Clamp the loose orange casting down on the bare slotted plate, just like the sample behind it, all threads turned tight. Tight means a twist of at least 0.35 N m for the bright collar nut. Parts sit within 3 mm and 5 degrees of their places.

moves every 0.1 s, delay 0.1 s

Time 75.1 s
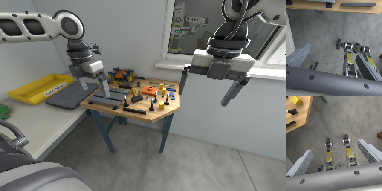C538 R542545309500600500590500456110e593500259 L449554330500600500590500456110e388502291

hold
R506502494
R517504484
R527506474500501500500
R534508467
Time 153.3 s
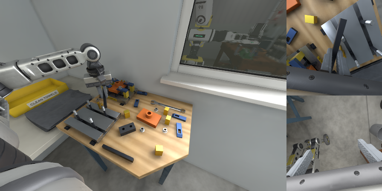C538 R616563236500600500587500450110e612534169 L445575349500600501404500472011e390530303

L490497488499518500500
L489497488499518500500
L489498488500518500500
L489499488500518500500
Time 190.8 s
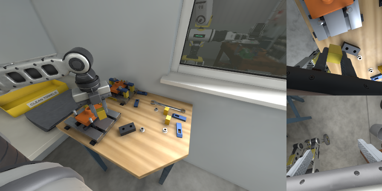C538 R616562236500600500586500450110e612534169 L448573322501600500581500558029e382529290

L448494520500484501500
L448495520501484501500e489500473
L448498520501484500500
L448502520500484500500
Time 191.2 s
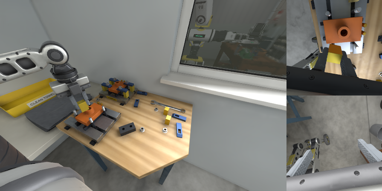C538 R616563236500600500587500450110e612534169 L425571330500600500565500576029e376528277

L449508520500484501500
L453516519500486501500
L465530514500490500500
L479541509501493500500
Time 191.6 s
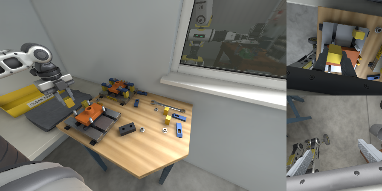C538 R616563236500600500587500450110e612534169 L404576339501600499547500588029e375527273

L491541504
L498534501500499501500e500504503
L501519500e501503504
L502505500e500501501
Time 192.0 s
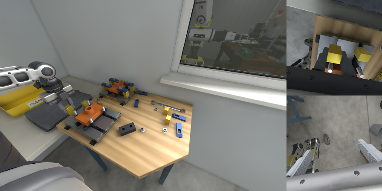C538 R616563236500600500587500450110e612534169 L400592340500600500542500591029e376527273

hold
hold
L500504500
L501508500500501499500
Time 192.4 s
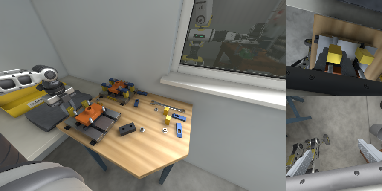C538 R616563236500600500587500450110e612534169 L400593340500600500543500590029e376527273

L501509500
L500508499
L500507500
L500505500
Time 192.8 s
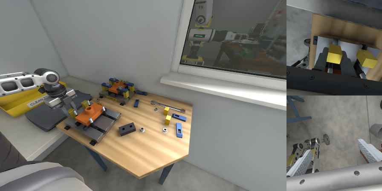C538 R616563236500600500587500450110e612534169 L400597340501600500543500590029e376527274

hold
hold
L500500500
hold
L500501500500500500512
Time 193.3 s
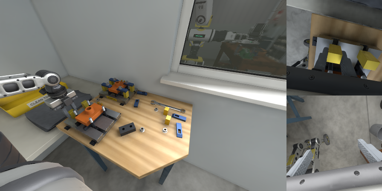C538 R616563236500600500586500450110e612534169 L400598340501600500543500590029e376527274

hold
hold
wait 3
L502484500
L505468500
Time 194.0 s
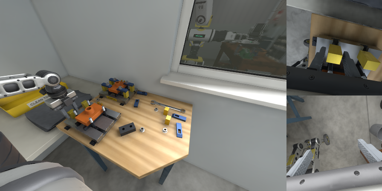C538 R616563236500600500587500450110e612534169 L400598340501600500543500590041e376527274

L515458499
L526458499
L539466499
L548478499499500500504
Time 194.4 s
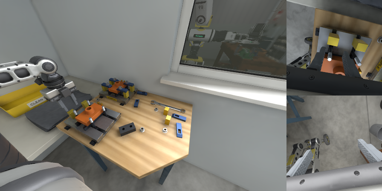C538 R616563236500600500586500450110e612534169 L409580340501600500543499590041e376527276

L553490498
L555499498
L555505498
L555509498
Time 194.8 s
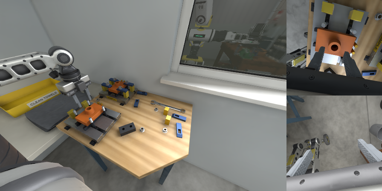C538 R616563236500600500587500450110e612534169 L432577339500600499543500590045e382529290

L555510498
L554510498501501500500
L554510498e530505538
L554510498e535503537
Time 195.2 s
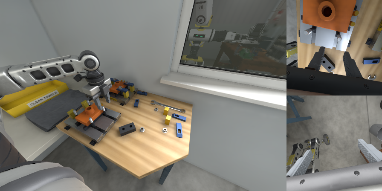C538 R616563236500600500587500450110e612534169 L455581338500600500544500590045e393532307

L554510499
L555511498
L554511498
L554510498
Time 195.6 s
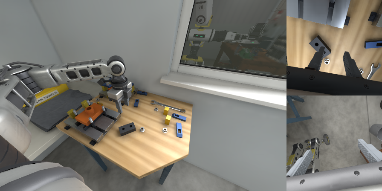C538 R616562236500600500586500450110e612534169 L479585337500600500544500590045e412535321

L554510498
L555510498
L554510498500501500500e553503514
L554510498
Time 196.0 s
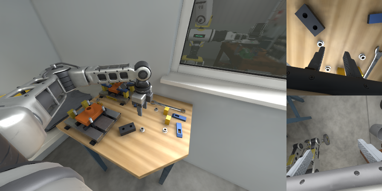C538 R616562236500600500587500450110e612534169 L503590336500600500544500590045e434538329

L554510498
L552510498
L544508499
L534506499
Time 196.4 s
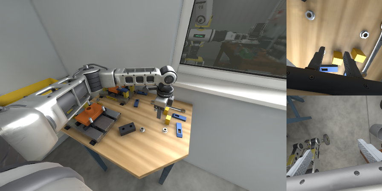C538 R616562236500600500587500450110e612534169 L525594335499600499545501589045e456540330

L519504500
hold
hold
hold
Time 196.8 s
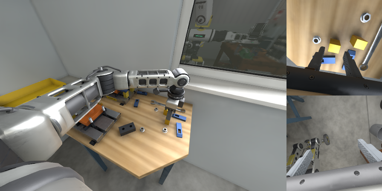C538 R616562236500600500587500450110e612534169 L532595335500600500545501589045e460541329

hold
hold
L499510500
L498520500500499500500
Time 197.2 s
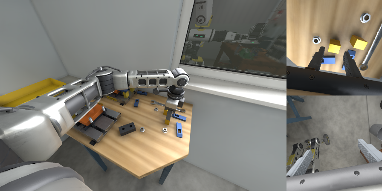C538 R616562236500600500587500450110e612534169 L532597335500600500545500589045e460541329

L499520500
L500513500
L500510500
L500510500
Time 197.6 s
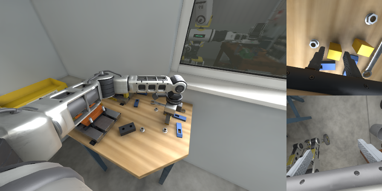C538 R616562236500600500586500450110e612534169 L532603335500600500544500590045e460545328

L500507500
hold
hold
L500499500500500500460
L500499500500500500460
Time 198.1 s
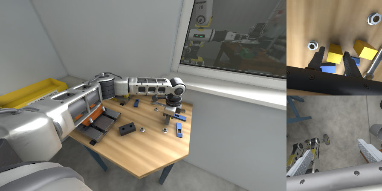C538 R616562236500600500586500450110e612534169 L532605335500600500544500590045e460546328

L500500500500500500460
hold
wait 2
L490490499e489492503
L479480496e477487505
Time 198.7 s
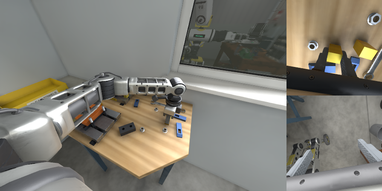C538 R616562236500600500586500450110e612534169 L531605335500600499544501590029e458545328

L466477494
L457480492
L451483491
L450485490
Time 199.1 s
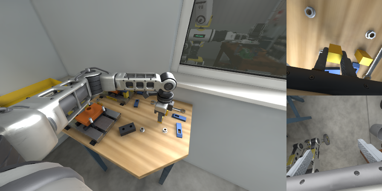C538 R616563236500600500587500450110e611534169 L516596332500600500544500590029e441541329

L449488490
L449490491500499500500
L449492491
L449493490e451489479
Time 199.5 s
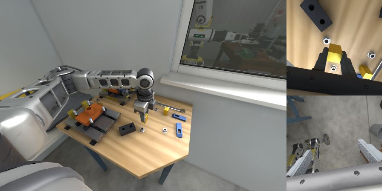C538 R616563236500600500587500450110e611534169 L494592328501600501543499590029e419539324

L448494490
L448494490
L448495490
L449497491
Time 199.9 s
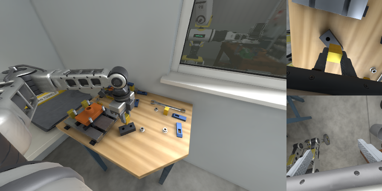C538 R616562236500600500586500450110e612534169 L471589324501600500543499590029e397534310

L449500491
L451502491
L460507492
L472510494
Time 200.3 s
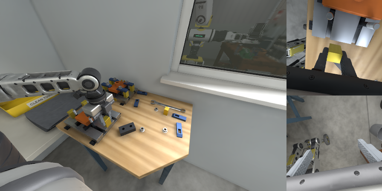C538 R616562236500600500587500450110e612534169 L450589320501600500543499590029e382530291

L486507497
hold
hold
hold
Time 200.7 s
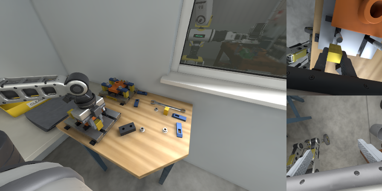C538 R616562236500600500586500450110e612534169 L445592319500600500543500590029e380529287

L500504501500499500500
L500508501499499499500
L500509500
L500508500
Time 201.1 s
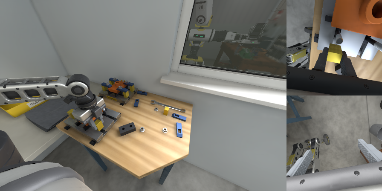C538 R616562236500600500587500450110e612534169 L445594319501600499543500590029e380529287

L500507500
L500505500
L500502500
hold
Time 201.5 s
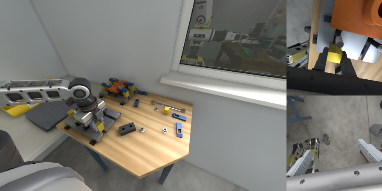C538 R616562236500600500587500450110e612534169 L445597319501600499543500590029e381529288

hold
hold
L500501500500500500512
hold
hold
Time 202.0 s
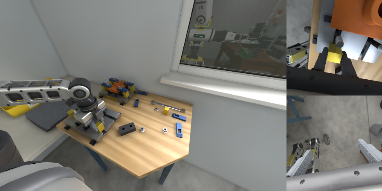C538 R616562236500600500587500450110e612534169 L445597319501600499543500590041e381529288

hold
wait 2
L500487500
L503476501
L515475505
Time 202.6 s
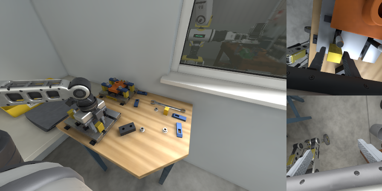C538 R616562236500600500586500450110e612534169 L445594319501600500543500590041e380529287

L529481511500501500500
L541489516500502500500
L547495518500502500504e536508549
L549500518e542505547
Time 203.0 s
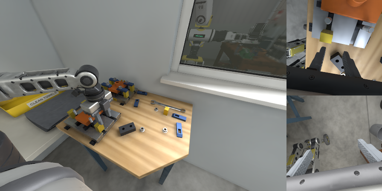C538 R616562236500600500587500450110e612534169 L458587324501600499544500590041e391533305

L550502518500501500500e545507542
L550503518e545508536
L549505519501502500500
L549506519501502500500
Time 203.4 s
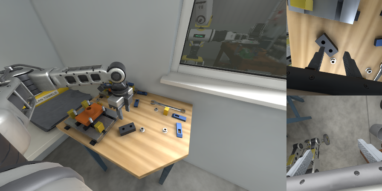C538 R616563236500600500587500450110e612534169 L480588332500600499546501589045e411536321

L549506518
L549506518500501500500
L549507518501502500500
L549508519
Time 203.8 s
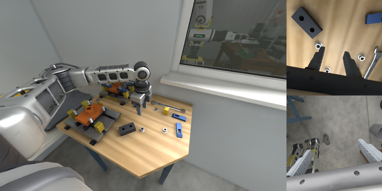C538 R616563236500600500586500450110e612534169 L501590340500600499548501588045e433538329

L548508519501502499500
L548508519e549501502
L547507518500502500500e552497499
L540506516e546498496
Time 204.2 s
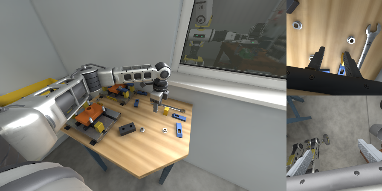C538 R616563236500600500587500450110e612534169 L522594348500600499550501587045e456539330

L530505512
L516502507
L505501503501501499500
L500500501
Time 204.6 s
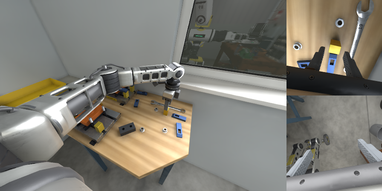C538 R616563236500600500587500450110e611534169 L533595352499600499550501586045e465539328

hold
hold
hold
L499510500500499500500
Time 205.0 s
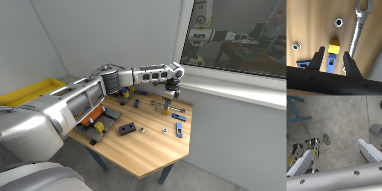C538 R616563236500600500587500450110e612534169 L533595352500600500551500586045e465539328

L499520500500498500500
L499520500
L500514500
L500510500
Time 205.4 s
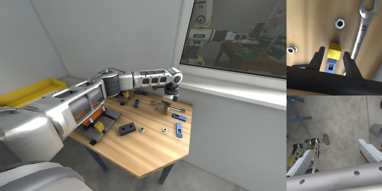C538 R616563236500600500586500450110e612534169 L533603352500600500550500587045e465543328

L500509500
L500506500
hold
hold
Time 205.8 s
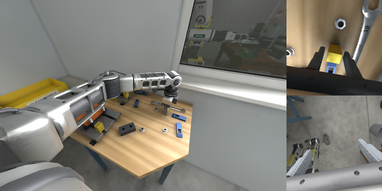C538 R616563236500600500586500450110e612534169 L533605352500600500550500587045e465544327

L500500500500500500460
L500500500500500500460
L500500500500500500463
hold
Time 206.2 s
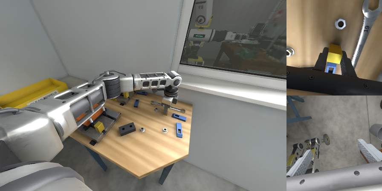C538 R616563236500600500586500450110e612534169 L533605352500600500550500587029e465544327

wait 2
L490490498
L478481496500499500500
L464477494
L454480492500499500500
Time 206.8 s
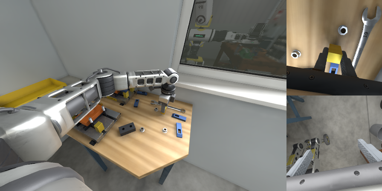C538 R616563236500600500587500450110e611534169 L524599350500600500549500587029e455542329

L449485491499498500500e447492501
L448488491e448491497
L447490490500499500500
L447492490500499500500
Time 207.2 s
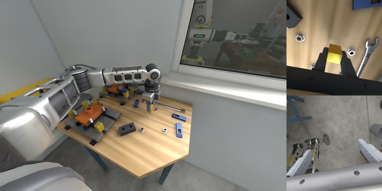C538 R616563236500600500587500450110e611534169 L502594346501600500547499588029e431539328

L447494490499498501500
L447494491499498501500
L447495491
L447496490500499500500
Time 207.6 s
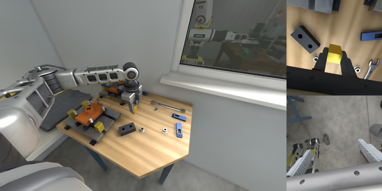C538 R616563236500600500587500450110e612534169 L479592342500600500545500589029e410537320

L447497490500498500500
L449499491
L458502493
L470504495500499500500
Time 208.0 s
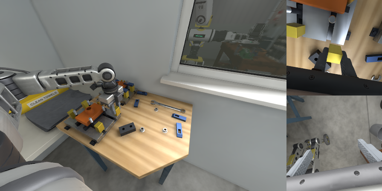C538 R616563236500600500586500450110e612534169 L458592339500600500543500590029e393534306

L485502497
L495500499
hold
L500500500
